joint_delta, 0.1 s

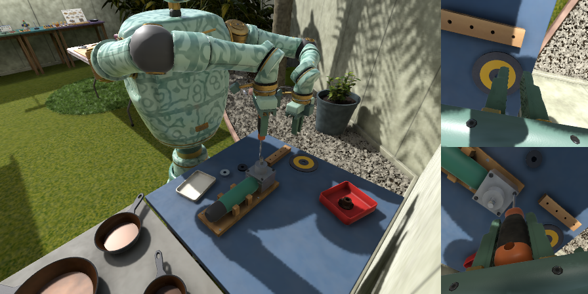R joints 112 -1 -105 90 132 -90 57, 405 69 208, 1 0 -100, -84 54 -1, 29. L joints 69 62 -74 122 109 -108 99, 390 274 114, 1 0 -100, -11 99 0, 16. Torso joints 347. Base. Camera 830 -385 585, -67 46 -58, 60 80 -5

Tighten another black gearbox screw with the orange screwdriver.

R545482445498526566748471 L500500500499501500499500 B500500500
